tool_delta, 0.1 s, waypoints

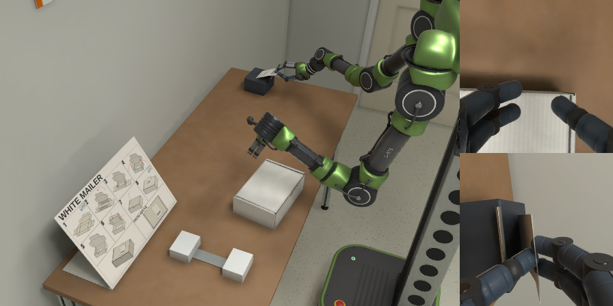R 231 1162 2028, -95 16 28, -15 -99 7, 0, tips 0 -7 144, 12 4 146, -12 4 146. L 99 1086 1346, -27 90 33, 55 -14 83, 26, tips 0 22 145, 12 -21 146, -12 -21 147. Base. Camera 2063, 0 63 77, 100 0 0

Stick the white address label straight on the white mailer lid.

R502524486500500500501t500525484i500477487m500477487 L500500500500500499501t500501500i500500500m500500500 B500500500
